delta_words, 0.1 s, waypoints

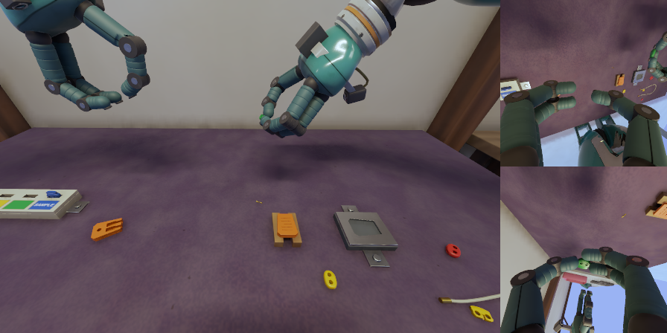R 25 123 289, -64 76 11, 10 23 -97, 8, tips 0 -15 129, 12 6 130, -12 15 131. L -166 79 253, 35 94 -2, 93 -35 -9, 19, tips 0 19 129, 12 -18 130, -12 -18 130. Base. Head 0 36. Camera 239, 0 59 81, 100 0 0

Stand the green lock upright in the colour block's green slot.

R left 29 up 2 near 2 tipaway 1 ccw 5 tipleft 2 close 8t500502499i500500500m500497499 L right 19 up 2 away 8 ccw 1 tipright 7 close 1t500499500i500501500m500500500 B499500500 E500499
